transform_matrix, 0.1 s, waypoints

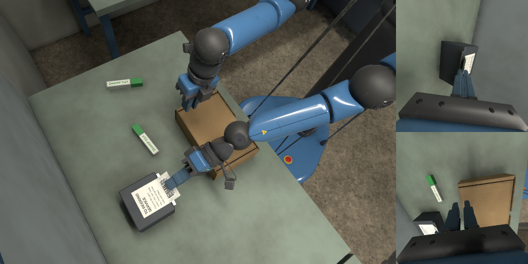R 622 -75 152, 18 1 -98, -98 -4 -18, 14. L 762 90 91, 87 4 -49, 49 2 87, 0. Base. Camera 834 234 828, -26 -30 -92, -87 49 9
right matrix: 0.041 -0.983 0.177 0.622 -0.999 -0.040 0.010 -0.075 -0.003 -0.177 -0.984 0.152; gripper: 0.014
left matrix: -0.042 0.491 0.870 0.762 0.999 0.021 0.037 0.090 0.000 0.871 -0.492 0.091; gripper: 0.000
base: 0.000 0.000 0.000

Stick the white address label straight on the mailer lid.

right matrix: 0.055 -0.983 0.176 0.621 -0.998 -0.054 0.013 -0.074 -0.003 -0.177 -0.984 0.152
left matrix: -0.039 0.502 0.864 0.761 0.999 0.020 0.034 0.090 0.000 0.864 -0.503 0.092
